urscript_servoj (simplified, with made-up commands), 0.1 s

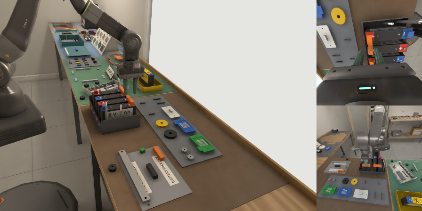R joints 23 40 84 0 56 -99, 504 -260 996, 0 0 -100, -97 25 0, 32. Torso joints 519. Base. Camera -27 -1010 1433, 60 64 -48, 75 -66 8
servoj([0.4037, 0.6945, 1.4635, 0.0054, 0.9810, -1.7211])
rq_move(181)
set_torso([0.519])
set_base([0.000, 0.000, 0.0000])

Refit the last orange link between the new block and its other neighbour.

servoj([0.5201, 0.7355, 1.3869, 0.0008, 1.0155, -1.8346])
